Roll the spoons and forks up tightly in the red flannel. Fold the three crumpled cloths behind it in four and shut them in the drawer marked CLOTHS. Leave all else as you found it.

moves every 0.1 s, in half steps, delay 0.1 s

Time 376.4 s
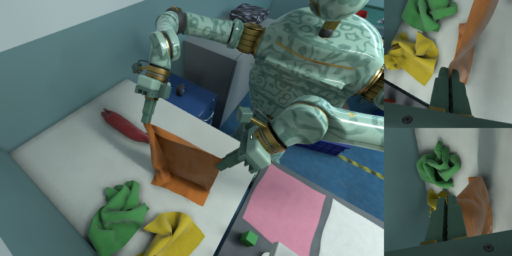C553 R471604332474577441531564570003e486573436 L523606298437577490533538586002e629563292

R529548541500498497500 L529546541500500497500
R529548538502496499500 L528548539
R528548539503496498500 L528548539
R529546538505498496500 L529548538
R529546538506498498500 L529546541
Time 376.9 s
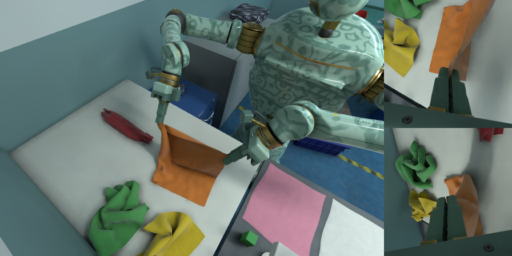C553 R478617343476578442530563572003e487579447 L530619308438578490534538586002e632564290

R529546541508498497500 L529546541
R529546541508498497500e506504528 L529546541
R529546541509498495500e506506528 L531546539
R532544541509496495500e507512525 L531546539
R530546542512496496500e506510524 L529546541499500498500
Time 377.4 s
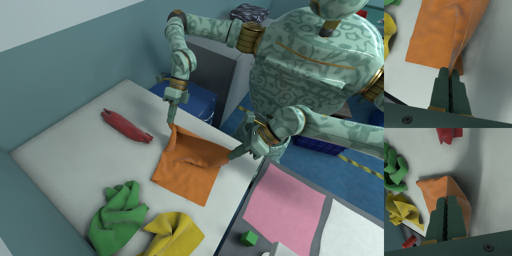C553 R486630353479582447530557576003e488582454 L538631319438578490534538586002e632568289

R530546542514496495500 L530544542498500497500
R532542541515496493500 L532544544498500497500
R533542543515496493500 L532542544498500497500
R532540544515498496500 L532542544498500497500
R533540545512500496500 L533540545
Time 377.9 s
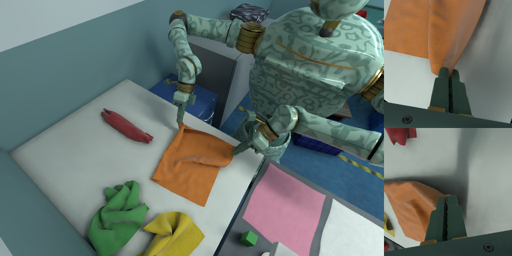C553 R494642364485589456530546584003e490584459 L546643330439579489535539585002e629575289

R533536545512500496500 L533536545
R530530542509500495500 L529530541
R527524535506500498500 L525526536
R521518527504500499500 L521518527
R515512519504500499500 L515512519
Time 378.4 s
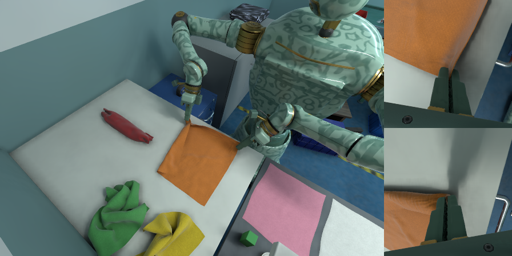C553 R501651375487592463531539587002e492587465 L553652341440579489535539585002e624582291

R509506511 L507506509
hold
L501500502
R500498500
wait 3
R500498500500500500510
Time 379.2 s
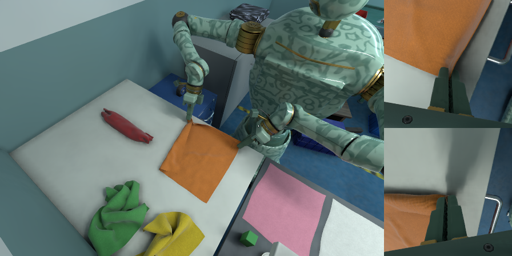C553 R503652377488593465531537587002e492587466 L555653343440579489535539585002e623584291

R500498500500500500506
R501500502500500500503
R501500502
hold
hold
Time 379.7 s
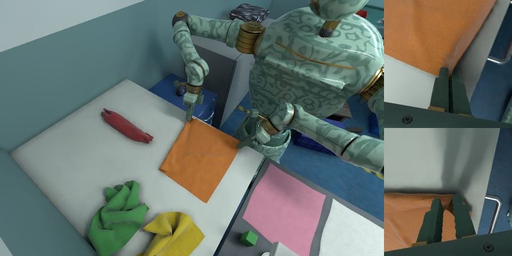C553 R503652377488593465531537587016e492587466 L555653343440579489535539585002e623584291

R500496500500498500510
R498490501502496499500
R494478502509490498504
R488462504516482495500
R488452504519476495500
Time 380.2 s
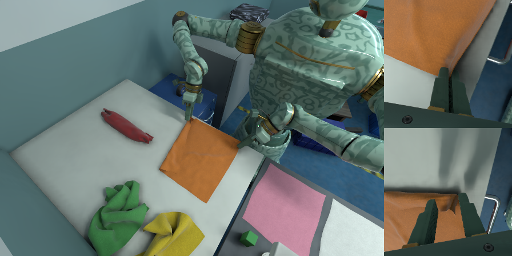C553 R502650377489594467528535589030e492587466 L555653343440579489535539585002e623584291

R485452504518474497500
R486460501515474496500
R487470500513476497500
R489478499509480498500
R492486499506486501500
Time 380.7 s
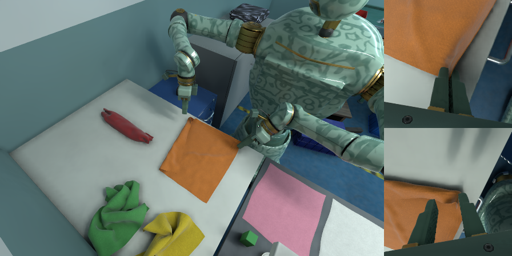C553 R498639378499598480508520598030e491583461 L555653343440579489535539585002e623584291

R496492501503492500500
hold
hold
hold
R508500494500500500495
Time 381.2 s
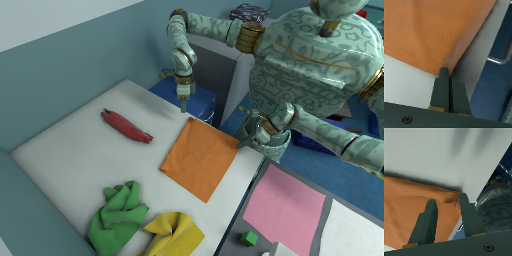C553 R497637378500598482501518598030e490583460 L555653343440579489535539585002e623584291

R514504489503498500500
R522508483503498500494e491490469
R524510479503498500500 Le497494502
R526512478503498500494
R524514479504496499500
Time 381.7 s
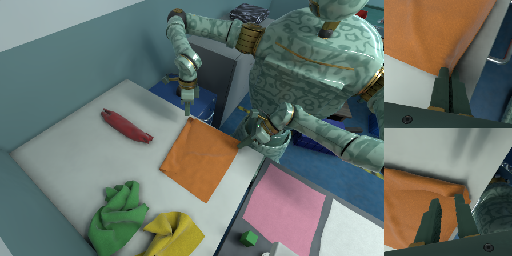C553 R502639373500599484499516599014e488581455 L555653343440579489535539585002e623584291

R522518480506496501495
R522520480506496501500
R521524481507496499497
R519526482508496501500
R515528483508496501500
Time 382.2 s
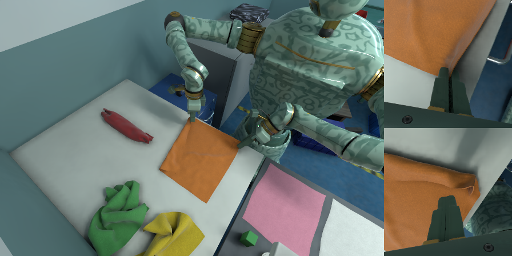C553 R507645368501600491496509599000e486580444 L555653343440579489535539585002e623584292

R513530487510496500500
R510532490510496500500
R507532492510496500500
R495530496506498501500
R483524501
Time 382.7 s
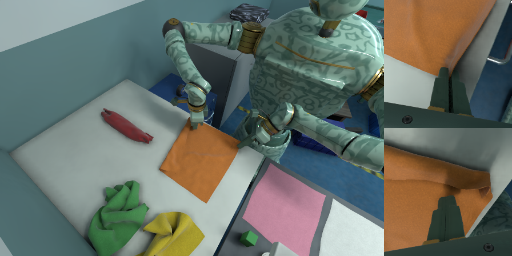C553 R510653365501600500492500600000e485582433 L555653343440579489535539585002e623584292

R473514508
R466504511
R464498513
R465498510
R467498500
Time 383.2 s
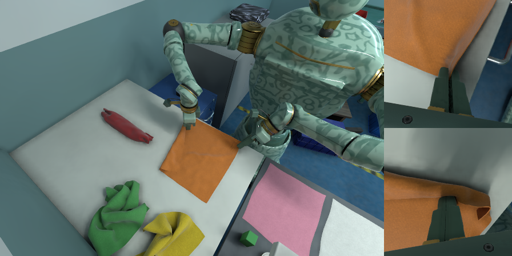C553 R502656367500600500492500600000e485584436 L555653343440579489535539585002e623584292

R470500488
R474498477
R476498473
R477498470
R478500472
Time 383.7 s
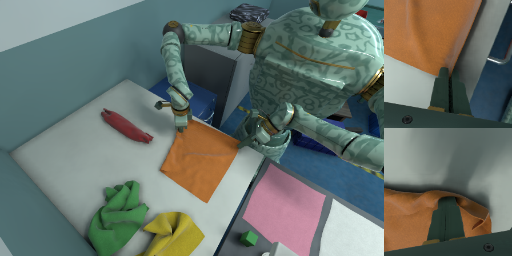C553 R494656362501600500492500600000e485584433 L555653343440579489535539585002e623584292

R482498473
R484498477
R488498481
R491498489
R496498495
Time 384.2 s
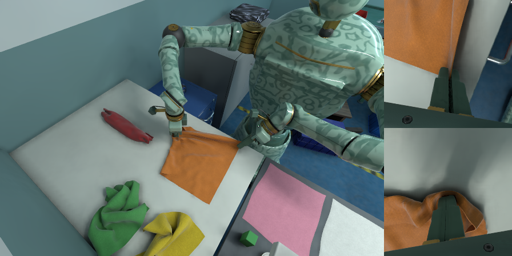C553 R490656356501600500492500600000e486585427 L555653343440579489535539585002e623584292

hold
R500500500
hold
hold
R507490499
R514478502500500500508
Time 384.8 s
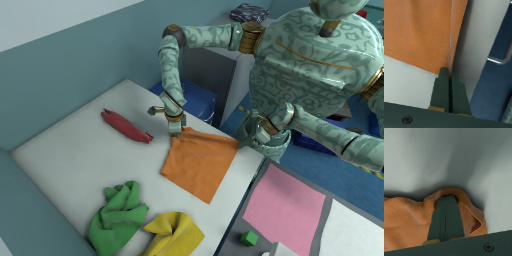C553 R490656355500600500492500600000e486585427 L555653343440579489535539585002e623584292

R519468508
R521462514500500500516
R522464518
R520470522500502500513
R520486525502504499500
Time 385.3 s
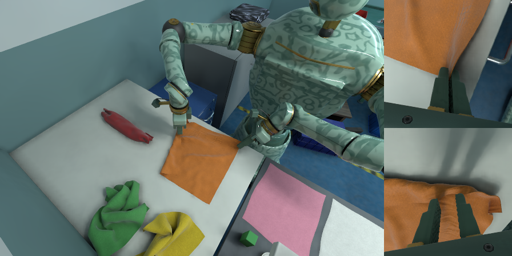C553 R495648358500600499492501600035e486581430 L555653343440579489535539585002e623584292

R518498524502504499505
R515506519
R508508514500502500500
R503506508
R502502503
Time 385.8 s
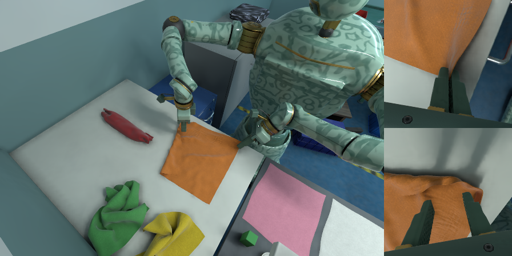C553 R498648363500600500495500600040e486581434 L555653343440579489535539585002e623584291

hold
hold
R500496503500482500500
R501490504500464500497
R502486506500444500500
R503484508500430500500
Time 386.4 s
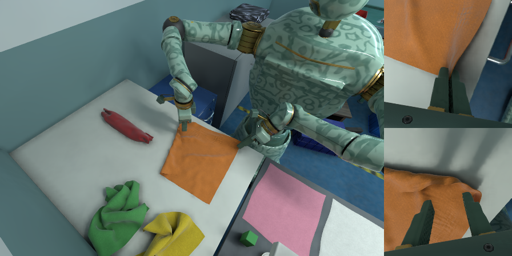C553 R498647364500600500483500598038e486581435 L555653343440579489535539585002e623584292

R503486510500424500500
R503488510500424500497
R505492509500424500500
R505494509500424500500
R505496509500424500500
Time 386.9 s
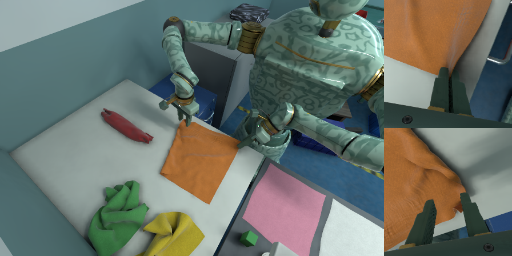C553 R499644366500600500425500566034e486583438 L555653343440579489535539585002e623584292

R506498511500422500497
R507500512502422499500
R506500511502424499500
R506500511500424500500
R507500512499424498500
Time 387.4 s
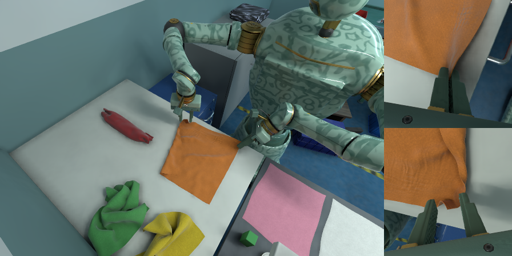C553 R500644368500600500400500501031e486585440 L555653343440579489535539585002e623584292

R507498512499424498500
R507498512500424500497
R507498512500432500500
R507500509500444500500
R506500508500458500500
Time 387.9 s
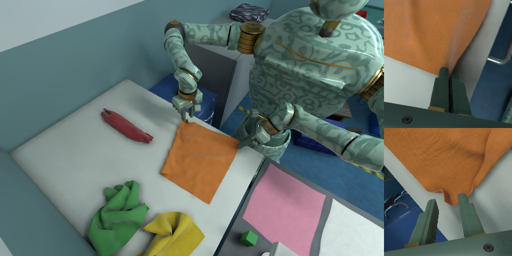C553 R502644372500600500422500437028e486588443 L555653343440579489535539585002e623584292

R505498506500470500500
R502498503500484500500
R501500502500494500500
hold
hold
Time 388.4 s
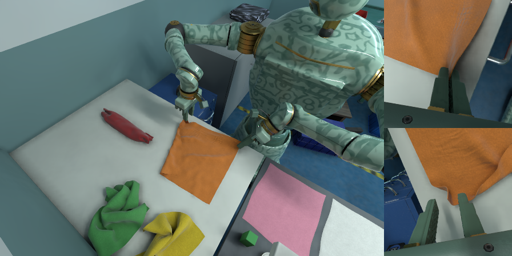C553 R502644373500600500439500420028e486589444 L555653343440579489535539585002e623584292

R500510503506498508500
R498524504511494514497
R498530504512494516500e497500470
R498530504509498515500
R498530501507500512500
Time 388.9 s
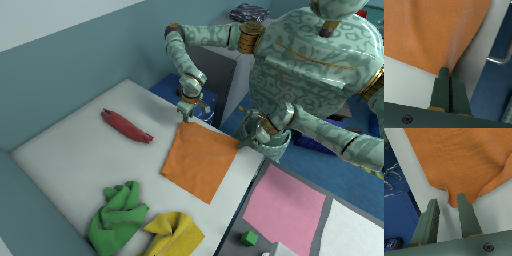C553 R502649373492600506442501419025e486589440 L555653343440579489535539585002e623584291

R498528501506500508500
R500518503
hold
hold
hold
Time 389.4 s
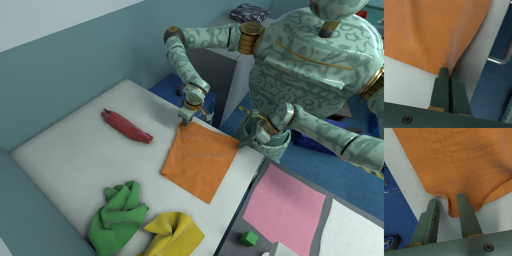C553 R502654374486599510442500419025e486591436 L555653343440579489535539585002e622584291

R500498500500500500494
hold
hold
R503500500500500500494
hold
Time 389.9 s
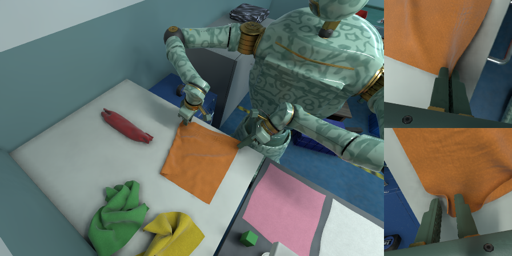C553 R501654374486599510442500419019e486591436 L555653343440579489535539585002e623584291

R500498500500500500495
R500498500
R501498502498500501497
hold
hold
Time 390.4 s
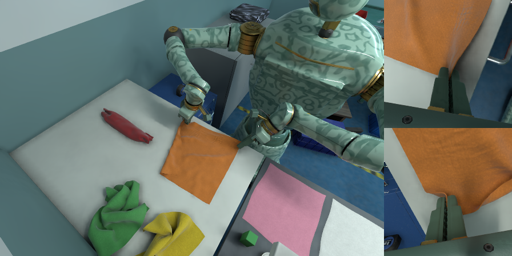C553 R502654374486599510442500419002e486591437 L555653343440579489535539585002e623584291

hold
R500500500500500500497
hold
hold
R500498500500500500504
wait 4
R500490500493498498500 L498490497502502499500
R499478498485498497500 L495480494502502496500
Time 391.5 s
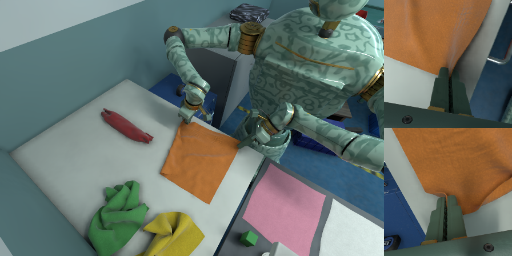C553 R502654373486599509442500419002e486591437 L555653343440579489535539585002e623584291

R495462496475498494500 L494468489502504493500
R492452493470498491500 L492458486505504491500
R489442493466500486500 L488446481507506489500
R488434491468502482500 L485436481507506489500
R489426489473502478500 L485428481507506489500
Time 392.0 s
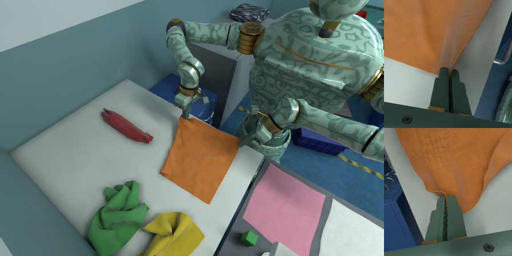C553 R499642372495599485442485420002e487589450 L552642339446584495541532585002e626574291

R487420487476500476500 L486422478507506489500
R486420488479500476500 L487420477507506489500
R486420488480500478500 L487420480505504491500
R486420485481502479500 L488420481504504489500
R487420487483502478500 L488420481503504490500
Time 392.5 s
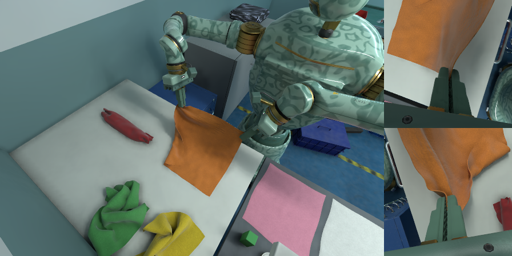C553 R496621369515593465438481424002e490585459 L548622333453588502548523585002e632560292

R487420487485500481500 L489418483502502493500
R487418490485500484500 L491416485501500494500
R489416489486502485500 L492416486
R490416490487502487500 L491416489498500497500
R490418490487502490500 L493418488
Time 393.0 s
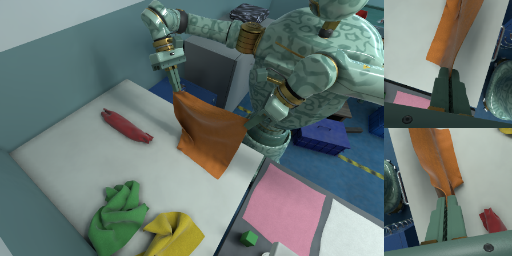C553 R492599366529583453434482427002e489582458 L546600328458591504550519585002e634550296

R490418490488504491500e498476484 L494418489499500498500e501462524
R491426492489504493500 L495426491499500498500
R492436493492502496500 L495436494
R495452496495502496500 L496452495499500498500
R498466497 L498466497
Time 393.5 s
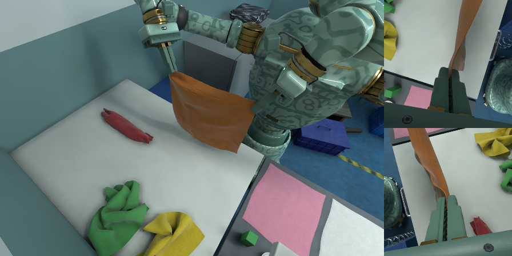C553 R489580363533577445432480430002e488577453 L544581326460592503550519584002e634541301

R499482498 L499482498
R500492500
hold
hold
L503498500
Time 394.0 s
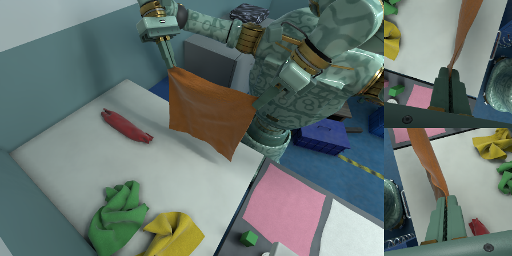C553 R489577363534576445431480430002e488575452 L544577325460592502550519584002e633540303

hold
hold
hold
hold
hold
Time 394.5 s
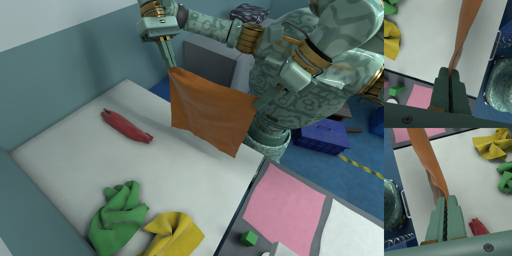C553 R489577363534576445431480430002e488575452 L544577325460592502550519584002e633540303

hold
hold
hold
hold
hold
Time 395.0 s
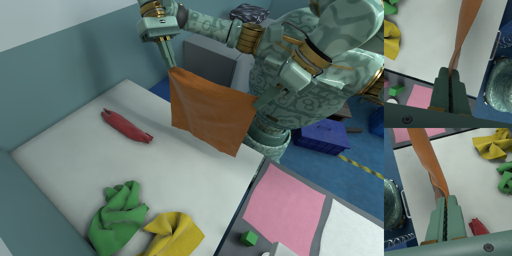C553 R489577363534576445431480430002e488575452 L544577325460592502550519584002e633540303

hold
hold
hold
hold
hold
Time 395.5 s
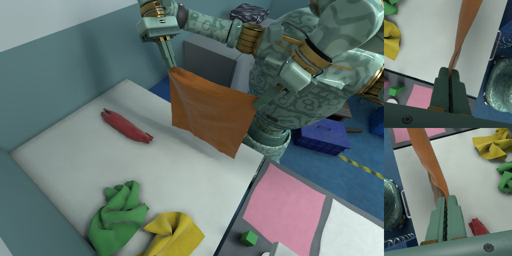C553 R489577363534576445431480430002e488575452 L544577325460592502550519584002e633540303

hold
hold
hold
hold
hold
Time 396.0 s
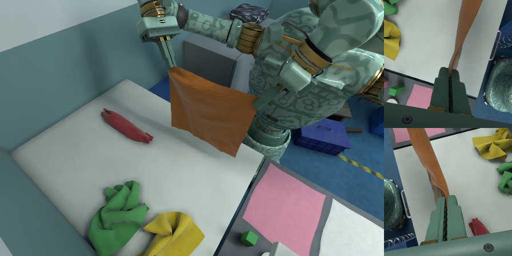C553 R489577363534576445431480430002e488575452 L544577325460592502550519584002e633540303

hold
hold
hold
hold
hold
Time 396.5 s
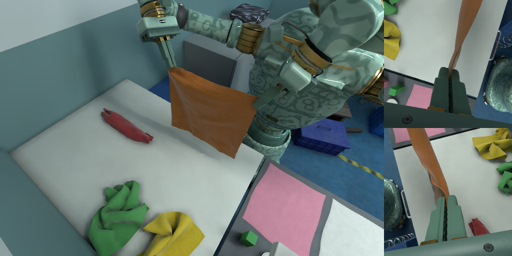C553 R489577363534576445431480430002e488575452 L544577325460592502550519584002e633540303

hold
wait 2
R502500499 L501500502
R505510496 L506512495
R507522492501500504500 L511524489
R502534483 L507536479
